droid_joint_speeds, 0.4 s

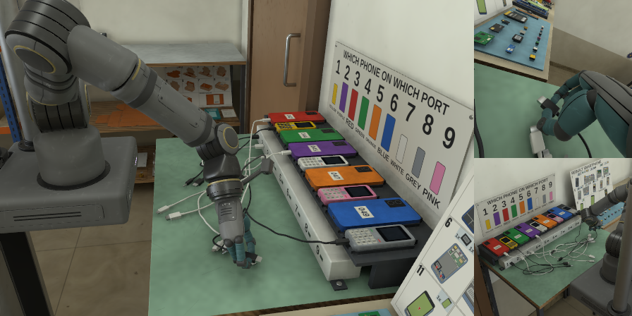R joints 80 47 59 123 74 -66 -18, 402 -273 30, 35 -12 -93, -33 -95 0, 6, tips 17 25 90, 15 50 92, 5 38 53. Torso joints 564. Base. Camera 297 -776 502, 14 88 -46, 99 -15 1

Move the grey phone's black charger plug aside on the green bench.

[0.03, -0.04, 0.10, 0.22, -0.28, 0.20, -0.13, 1.00, 0.000, 0.000, 0.000, 0.000, 0.000, 0.000, 0.000, 0.000, 0.000, 0.003, 0.000, 0.000, 0.000]
